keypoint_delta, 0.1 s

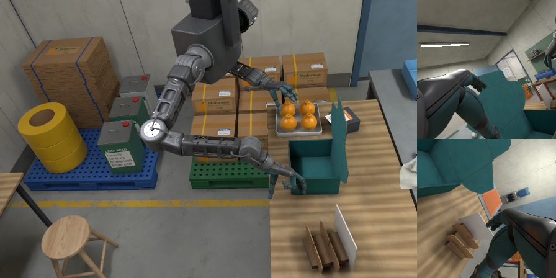R 120 1095 800, 6 88 -47, 99 0 12, 96, tips 15 -12 123, 24 105 124, 6 106 125, -10 40 66. L 198 1100 1303, 43 62 -66, -51 77 39, 96, tips 15 12 123, 23 -106 124, 6 -106 125, -10 -40 66. Base. Camera 2227, -10 69 71, 99 15 0

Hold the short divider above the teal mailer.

R500500500t500500500i499500500m500500500r500500501 L500500500t500500500i499500500m500500500r500500500 B500500500
